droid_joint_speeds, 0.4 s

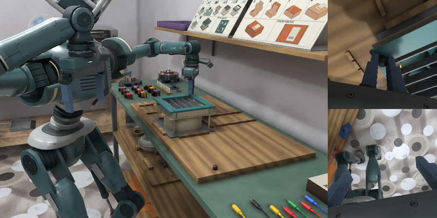R joints 113 68 -75 126 -60 113 -114, 299 -268 1099, 0 0 -100, 0 -100 0, 110. L joints 77 94 -70 120 -86 96 33, 325 430 957, 0 1 -100, 14 -99 -1, 15. Torso joints 350. Base. Camera 814 -831 1333, -43 84 -33, 89 45 1

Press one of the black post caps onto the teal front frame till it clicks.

[0.00, 0.00, 0.00, 0.00, 0.00, 0.00, 0.00, 0.00, 0.00, 0.00, 0.00, -0.01, 0.01, 0.00, -0.01, 0.77, 0.000, 0.000, 0.000, 0.000]
